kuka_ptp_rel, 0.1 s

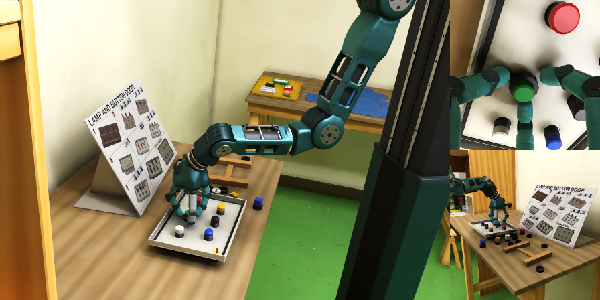R joints -4 11 81 -26 -62 -138, 499 -11 45, -2 0 -100, -85 53 1, 37, tips 0 -27 152, 23 13 152, -23 13 152. Torso joints 844. Base. Camera 682 971 696, -24 -88 -42, -97 22 9

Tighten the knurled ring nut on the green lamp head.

PTP_REL {A1 1.32, A2 -0.41, A3 0.49, A4 6.31, A5 1.85, A6 -10.41}
GRIP(37.2)
